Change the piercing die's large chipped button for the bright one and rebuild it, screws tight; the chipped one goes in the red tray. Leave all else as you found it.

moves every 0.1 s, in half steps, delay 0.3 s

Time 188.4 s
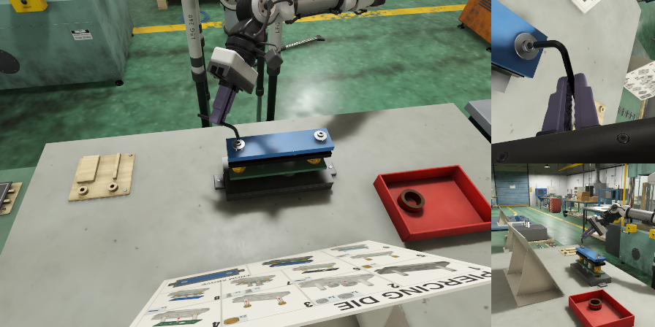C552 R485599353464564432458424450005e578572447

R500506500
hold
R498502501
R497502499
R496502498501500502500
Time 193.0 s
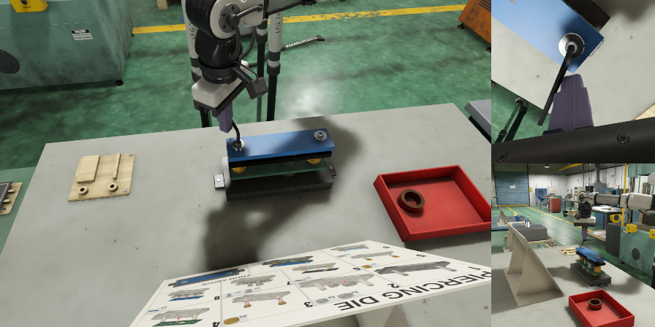C552 R492603356500600499449499414000e557552422

R470502422499492498500
R428502448499492498500
R414500502499492498500
R430500550498492501500
R477498580498494501500
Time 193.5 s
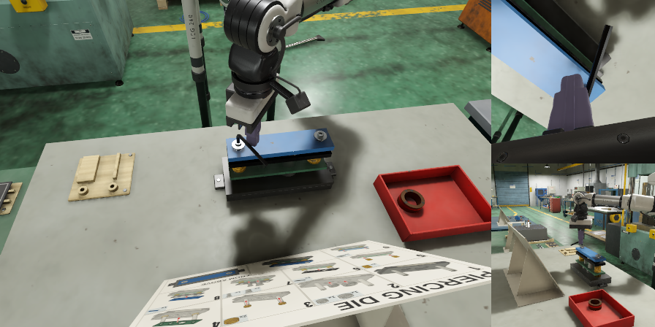C552 R499603342500600500456500410000e549553413

R528498584500494500500e558494556
R568500549501492502500
R587502500501492502500
R567502449500492500500
R528502417502492499500
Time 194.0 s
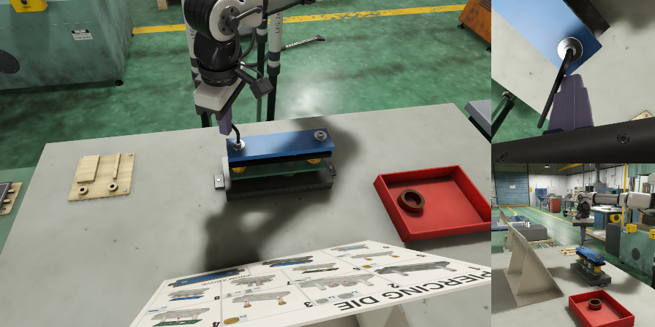C552 R492603356500600499462499408000e556551422

R472500421502492499500
R435500444499492498500
R445500473
R478500490
hold
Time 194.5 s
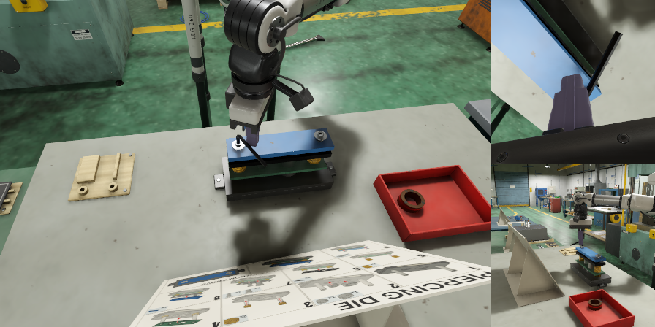C552 R499603341500600501469500405000e549553414

hold
R500500500
R496500505
R471500530500496500500
R451500561500494500500
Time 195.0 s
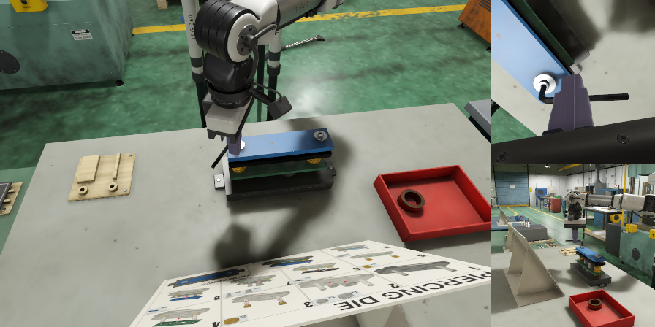C552 R494603339500600500470500405000e547553412

R478500582500492500500
R526500583501492502500
R570500548501492502500e560506555
R585500501501492502500e542512537
R567502449503492501500e505514497
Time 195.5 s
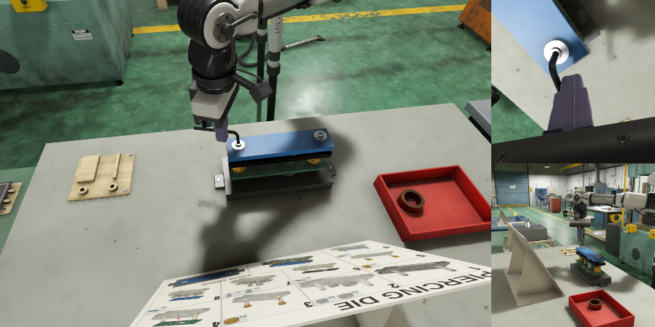C552 R490603354500600499475499403000e553550419

R529502418502492499500
R474502420499492498500
R431500446499492498500
R416500500499492498500
R427500550500492500500
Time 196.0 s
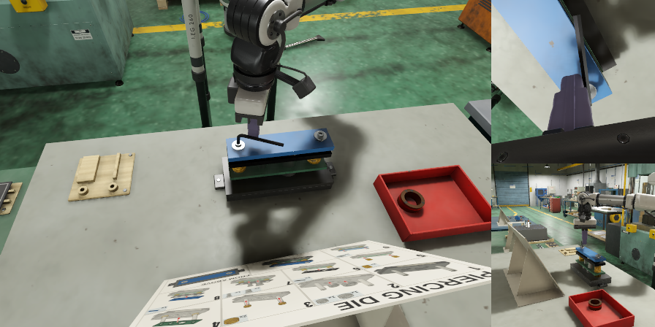C552 R503603345500600500482500402000e552553417

R474500580498492501500
R526500583498492501500
R568500549501492502500
R586500503503494501500
R568500451502494499500
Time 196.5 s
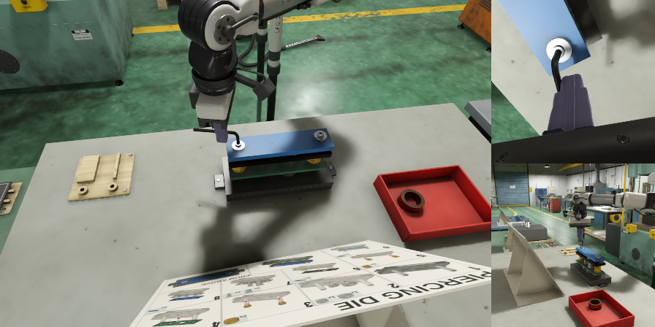C552 R489604352500600499489499401000e553549419

R529500418500492500500
R474502420500492500500e446516439
R431502446499492498500e440510441
R415502499499492498500
R426500548498492501500
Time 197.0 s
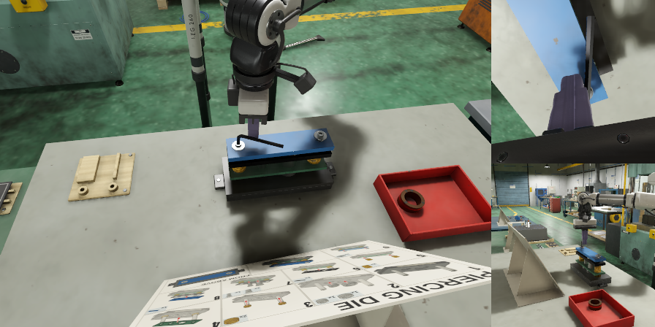C552 R503603345499600500496500400000e552552417

R474498580498492501500
R526498583500492500500
R567500551500492500500
R588502505501492502500
R569502452503492501500
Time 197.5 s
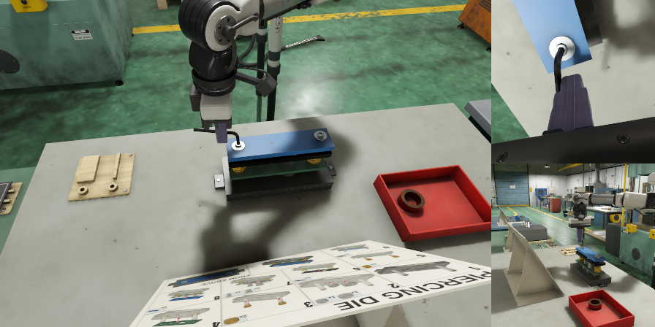C552 R489604352500600499503499400000e553549419

R532502419502492499500
R474502420502492499500
R434500442499492498500
R425500478499494498500
R441500508497494499500
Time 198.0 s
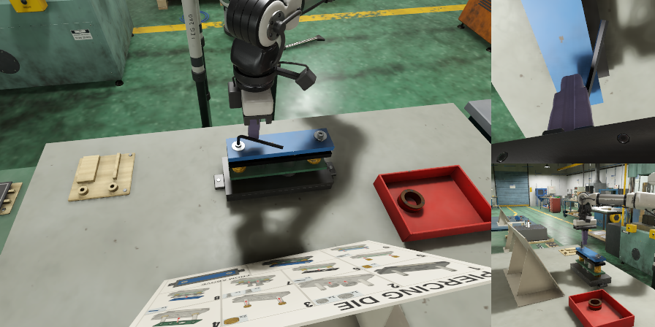C552 R503604345500600500511500401000e552551417

R464500522498496501500
R470500523e504502502
R475500520
hold
hold
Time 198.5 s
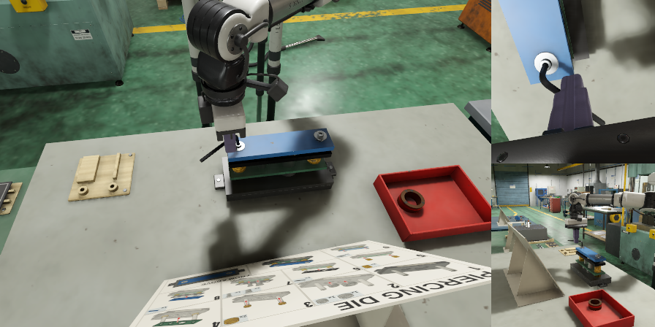C552 R490604342501600499516499401000e546550413

hold
R482500513
R481500519
R479500523
R498498501500500500500
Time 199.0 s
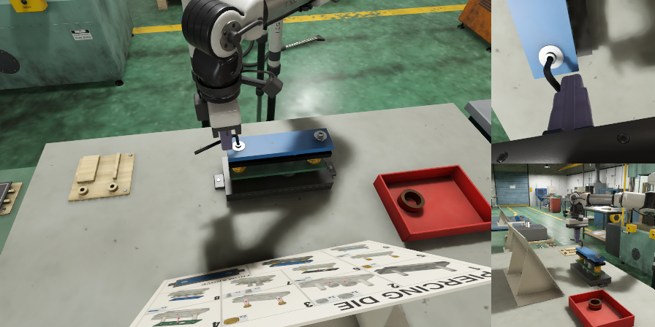C552 R490604343501600498517498401000e546550413

hold
hold
hold
hold
hold
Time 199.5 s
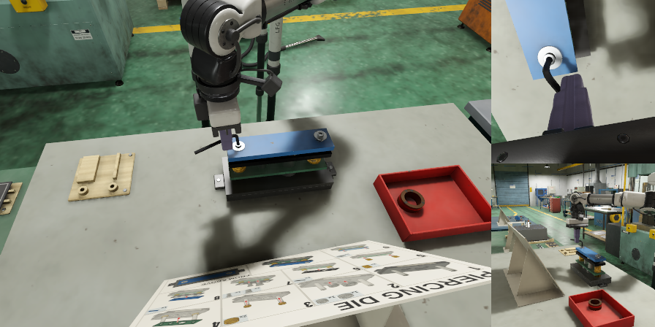C552 R490604342502600497517497402000e546549414

R503498498
R513494490
R514480492501494502500
R507468500500486500518
R505472511500468500500
R502486518498454501500
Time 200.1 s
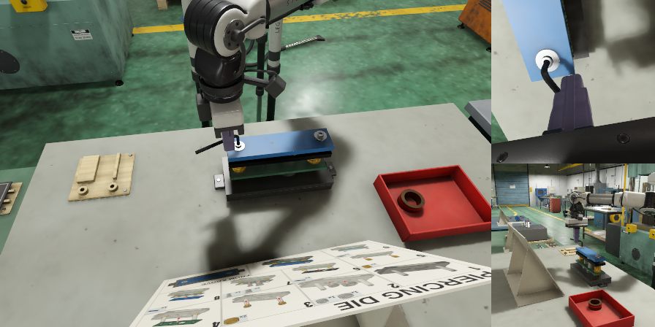C552 R492601341501600498520498402000e546549413

R502498515498454501500
R503500512500464500500
R500500507500480500500
hold
hold
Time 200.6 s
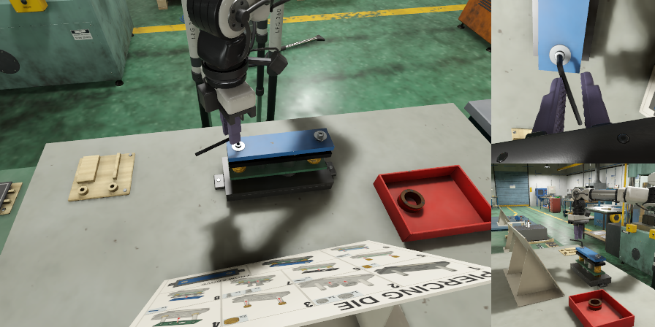C552 R492598345502600498550497414018e547544417

hold
hold
hold
R502500499
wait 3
R490512504504504502500
R483524506505508504500
R486532504
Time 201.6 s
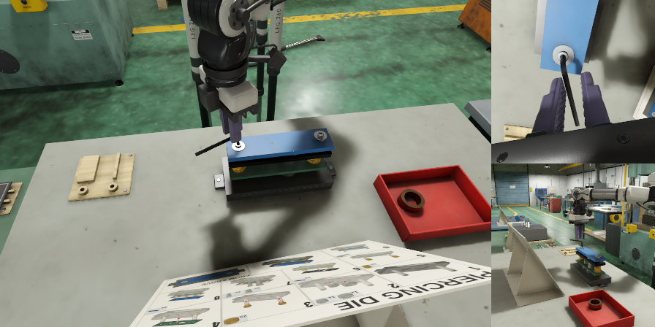C552 R492598345502600498552497415018e547544417

R494528501501502502500
R497518502
R498506501
hold
R500498500500500500482
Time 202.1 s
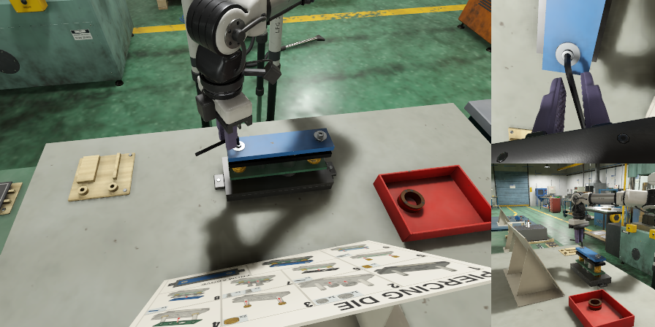C552 R490605346500600500550500413018e547547415

hold
hold
hold
hold
hold
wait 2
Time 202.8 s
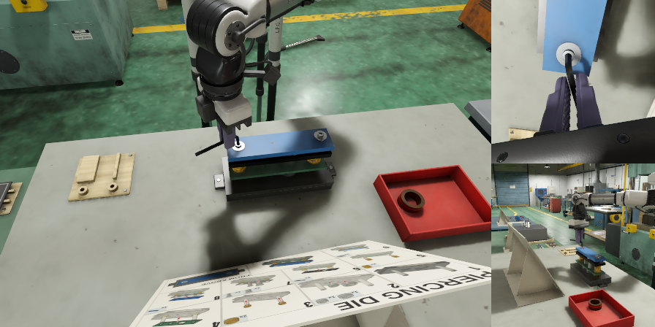C552 R490605346500600500549500413005e547547415

R502482499500504500500
R506464501500508500500
R521462503498524501500
R536474508499544506500
R547484511498558508500e543528523
R552492512499566510500e544532525
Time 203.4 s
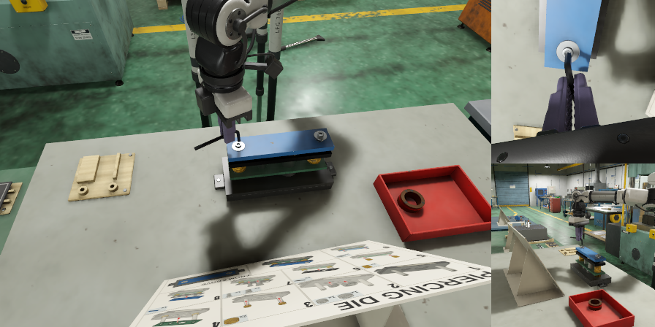C552 R491599346499600500542500409005e548546417

R555496513501570509500e539530525
R555496513501572509500e534530521
R556496515501572509500
R556496515504572510500
R557496516505570509500
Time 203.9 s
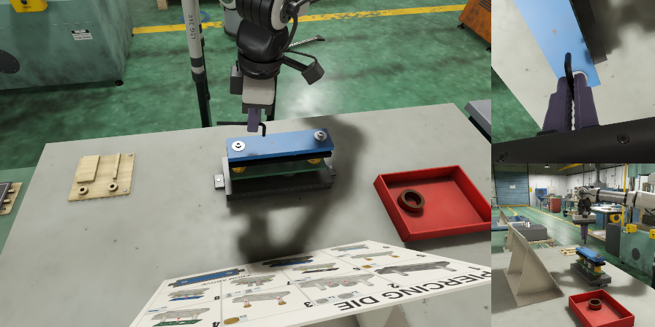C552 R505596349491600502483500401005e559553423

R557496516507570507500e510508508
R557496516506572506500e506490513
R557494516508572505500e500480512
R559492515508570505500e498480508
R562494516509570504500e498488504
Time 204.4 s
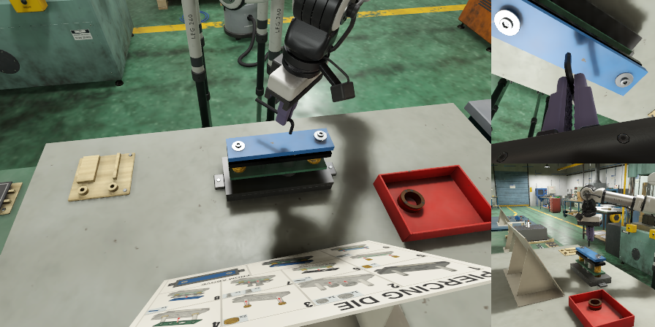C552 R521595353489599513426500432005e563556427

R560496517509570504500e496480505
R556500515508566502500e497480507
R541510510507548500500e500498500
R526520505504530500500e504510500
R513518502503516501500
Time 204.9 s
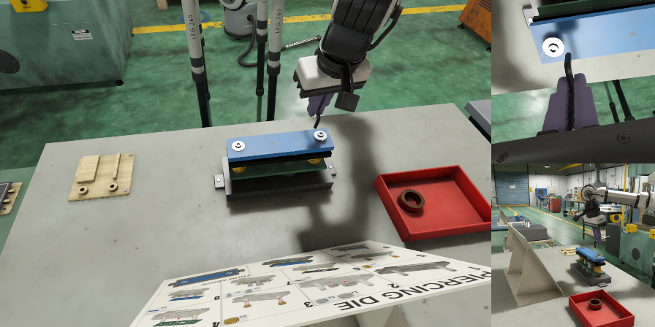C552 R536594358497597525401500489005e562552429

hold
hold
hold
R501502502500506500500
R501504502500514500500e498488504
R500506504500520500500e494478506
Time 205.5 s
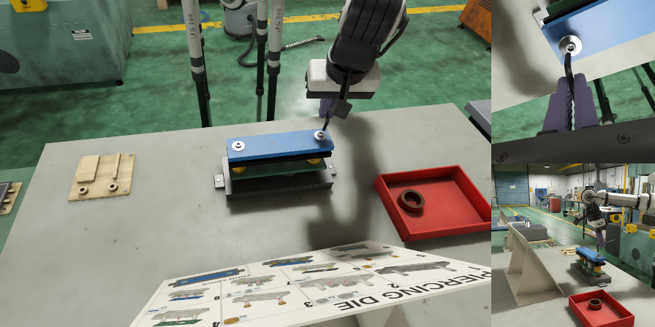C552 R540597358501596527400500504005e563553429

R499506503500522500500
R501506502500522500500
R503506501500518500500
R501508502500510500500
R498508501500504500500
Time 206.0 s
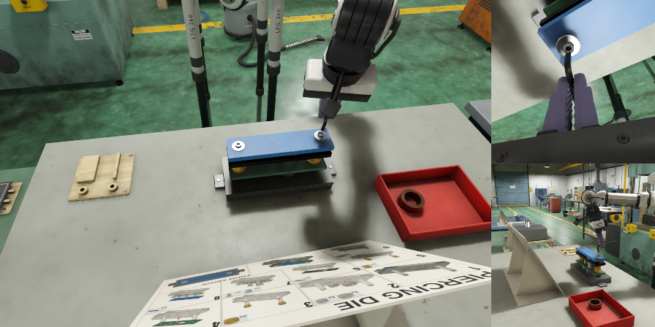C552 R540599359505596527402500519005e562551429

R500508500
R500506500
R500504500
R499502498
R500502496
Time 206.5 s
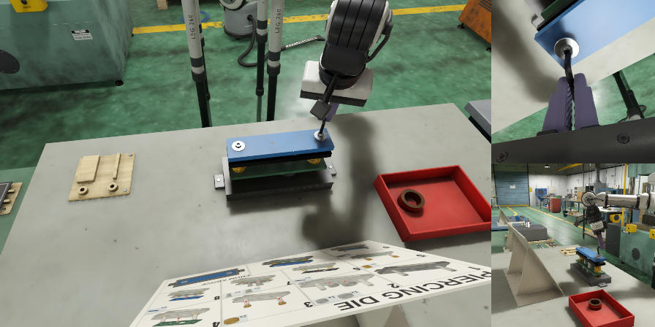C552 R540601359507596527403500526005e563551430

hold
R499504498496500500500
R500502500489500502500
R498504501484494505500
R499506503480492505500
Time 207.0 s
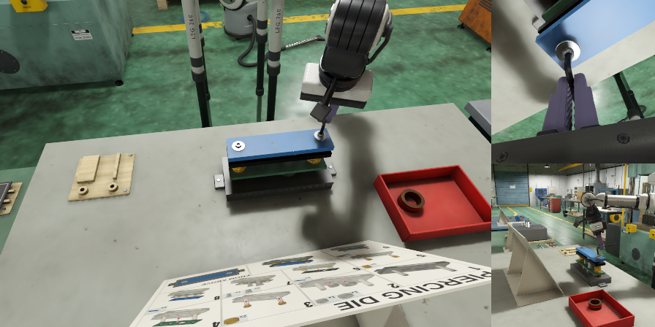C552 R540601359507596526403500526005e563552430

R502508503478504506500
R504508502480516505500
R502506503488510503500
R499504503497496502500
hold
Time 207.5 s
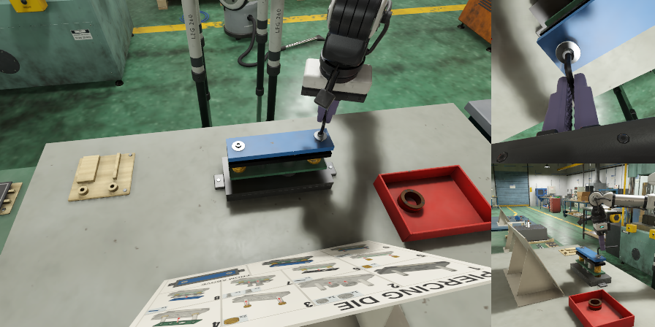C552 R540602360503599510403501526005e569553439

hold
R500502500500498500513
hold
hold
hold
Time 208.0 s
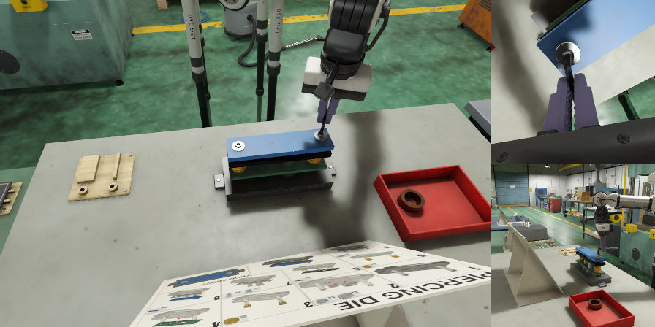C552 R540603360502600506403501526005e570553440

hold
hold
R498496501
R498480501
R493466504498500501482
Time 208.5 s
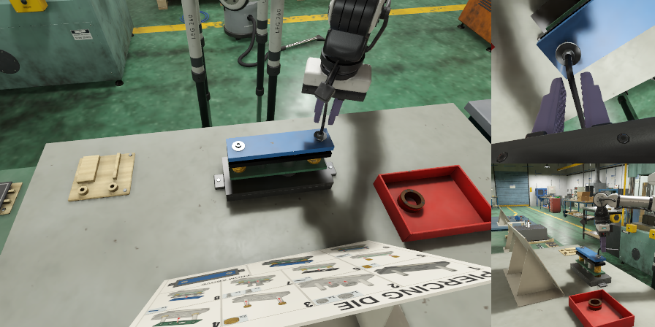C552 R540603360502600506403501525018e570553440

R479476511492500503500
R467498518488500503500
R473520514489500502500
R491528505
R512522504
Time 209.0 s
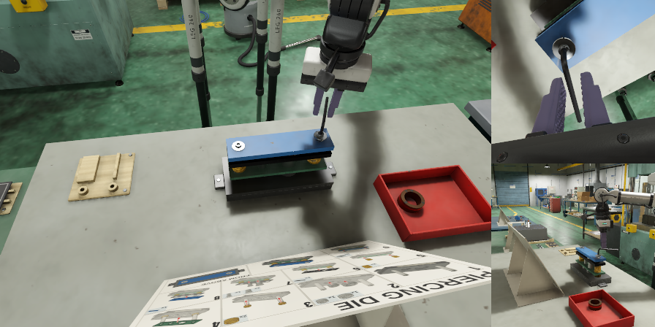C552 R537598362501600503403500525018e571551444

R532508506
R551500494501496502500
R560500475500492500500
R548502440500488500500
R518500416500488500500
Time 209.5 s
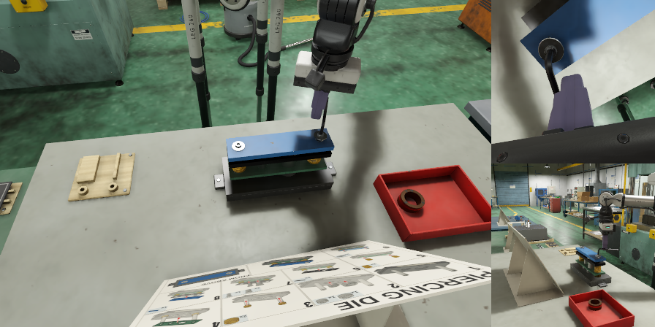C552 R539603363501600499403501525000e573554447

R468500421499488498500
R427500451499488498500
R415500503499488498500
R431500552497488499500
R477500580498488501500
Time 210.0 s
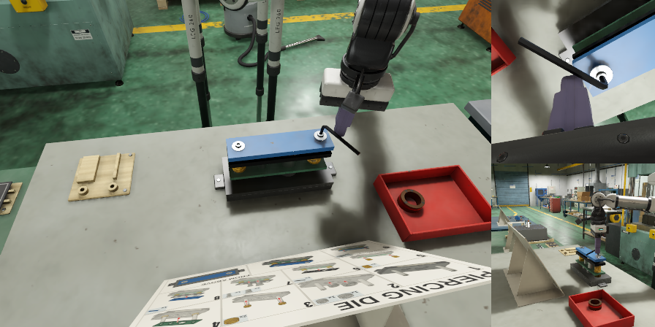C552 R542603347500600500401500515000e566554432

R528500584501490502500
R570500548501490502500
R587500500501488502500
R566502447500488500500
R526502416500488500500
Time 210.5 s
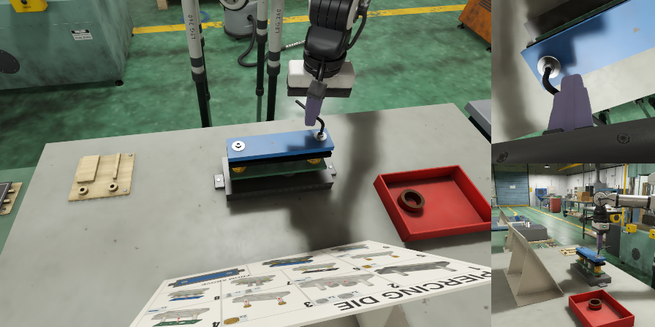C552 R536603362501600499400501505000e572552446

R470502422500488500500
R429500450499488498500
R416500500499488498500
R429500549499488498500
R477500580500488500500
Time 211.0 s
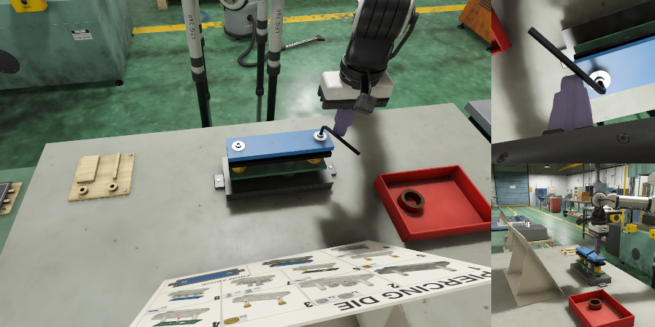C552 R542603348500600500400500493000e566553433

R526500583499490503500
R570500548501488502500
R587500507500490500500
R561502493502494499500
R524502497
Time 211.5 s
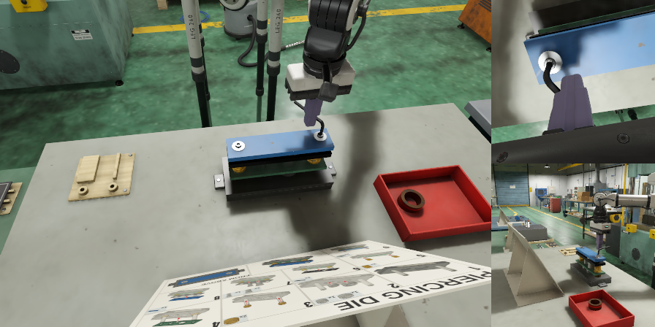C552 R536603362500600499401500483000e572551446

hold
R500498500500500500500
hold
R502500492500498500500
R506500456500494500500
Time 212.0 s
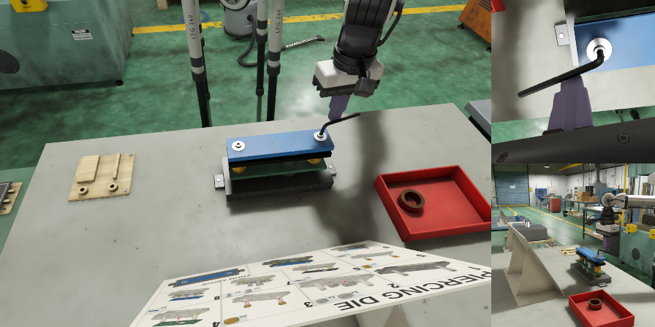C552 R546603361501600500402501479000e573551447

R503500421500490500500
R468502421500490500500
R431502449499490498500
R417500502497488499500
R428500551497488499500
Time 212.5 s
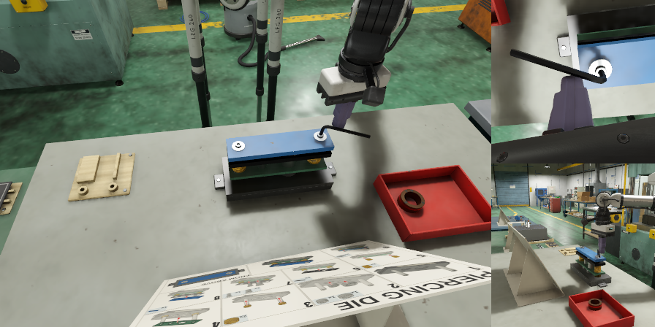C552 R544603349500600500404500473000e567552436

R477500580498488501500
R526500583501488502500
R570500548501488502500
R588500502501488502500
R568502451502488499500
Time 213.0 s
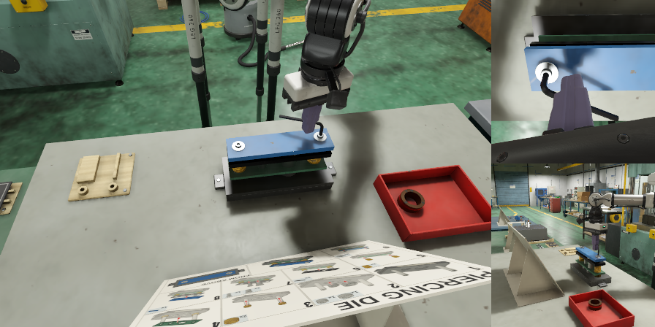C552 R532603358501600499407500464000e570549443

R529502418502488499500
R472500421500490500500
R430502447499488498500
R416500500499488498500
R429500549499488498500
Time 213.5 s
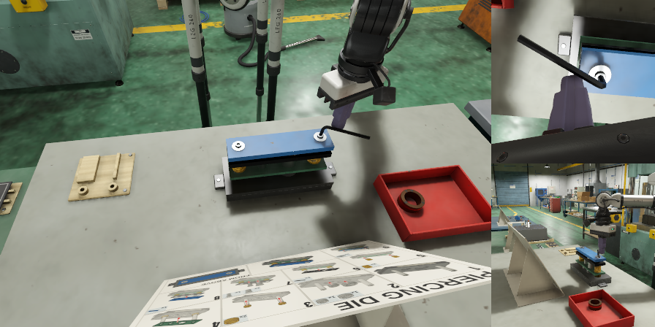C552 R546604351500600500411500454000e567551436

R475500581498488501500e537506557
R524500584499490503500e551528572
R568502549501488502500e539526558
R586502503502488499500
R568500451500488500500
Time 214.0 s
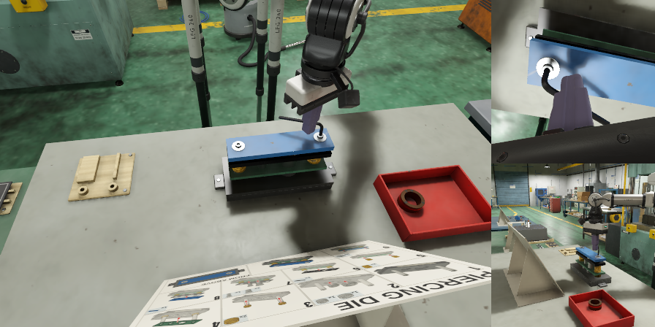C552 R532604358501600499417500445000e571551443

R529500418500488500500
R474502420500488500500
R431502446499490498500
R416500498499490498500
R424500545500488500500
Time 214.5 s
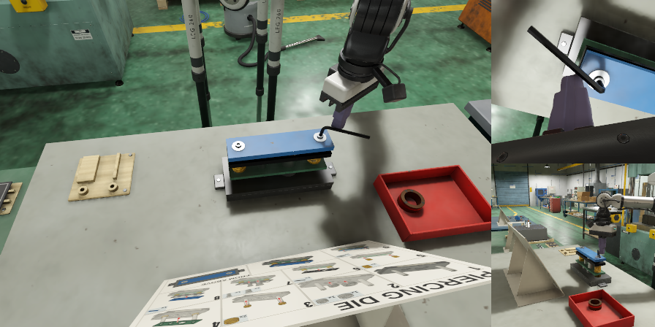C552 R546604351500600500423500436000e568554436

R457500564500488500500
R489498558498490501500
R511500540
R516500526501496502500
R514502522
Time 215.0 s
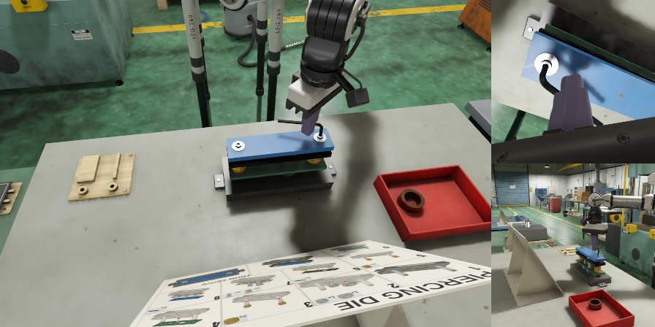C552 R530604356501600499430500428000e569551439

hold
hold
hold
R504500507
R498496497
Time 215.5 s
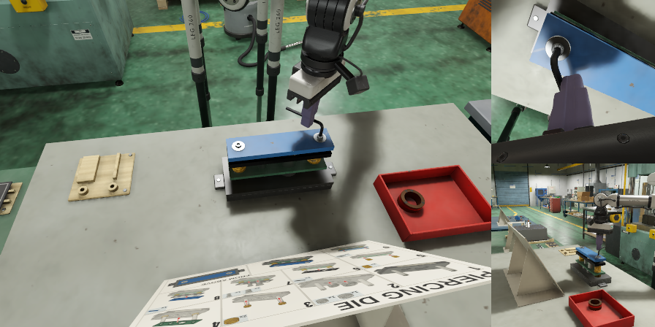C552 R531604358499600497432497427000e570551442

R498478497503500498500
R499460498497502502518
R504462502482504513500
R509478506469506526500
R511492510460506534500e559570591
